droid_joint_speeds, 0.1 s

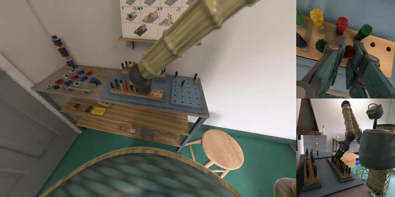R joints 147 1 54 126 -90 -47 116, 565 141 74, 55 3 -84, 5 -100 0, 13. Torso joints 418. Base. Camera 127 20 486, 66 17 -73, 25 -97 0

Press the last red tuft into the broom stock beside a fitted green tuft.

[-0.10, -0.04, -0.03, 0.00, -0.14, -0.01, 0.12, 1.00, -0.001, 0.000, 0.000, 0.00]
